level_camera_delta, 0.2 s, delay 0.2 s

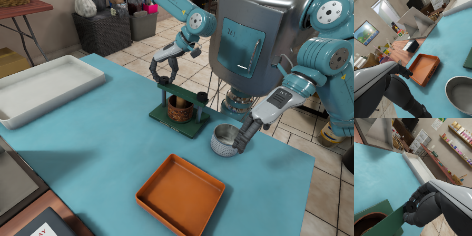R -24 369 588, 0 100 0, -98 0 20, 30, tips 15 25 124, 21 69 125, 4 70 125. L 214 351 317, 0 100 0, 81 0 59, 96, tips 15 12 123, 21 -106 124, 4 -106 125. Base. Camera 517, 4 69 72, 100 -6 0

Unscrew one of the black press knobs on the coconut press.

R501500500499432500485t502519494i500486496m500494498 B500500500
